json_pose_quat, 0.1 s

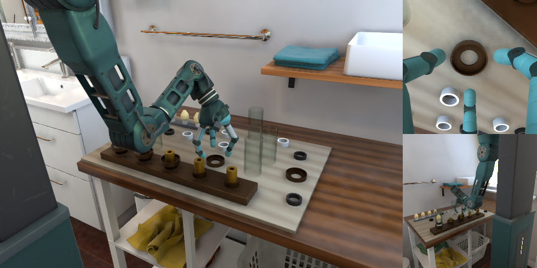R 457 -50 59, 0 0 -100, -13 99 0, 69, tips 0 -43 152, 37 21 152, -37 21 152. Base. Camera -256 -492 528, 74 51 -44, 55 -84 -4
{"arm": {"position": [0.457, -0.050, 0.059], "rotation": [0.002, 0.067, -0.998, 0.002], "gripper": 0.069, "thumb": [0.000, -0.043, 0.152], "index": [0.037, 0.021, 0.152], "middle": [-0.037, 0.021, 0.152]}, "base": [0.000, 0.000, 0.000]}

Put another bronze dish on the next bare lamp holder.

{"arm": {"position": [0.457, -0.050, 0.056], "rotation": [0.002, 0.068, -0.998, 0.002], "gripper": 0.070, "thumb": [0.000, -0.042, 0.152], "middle": [-0.037, 0.022, 0.152]}}
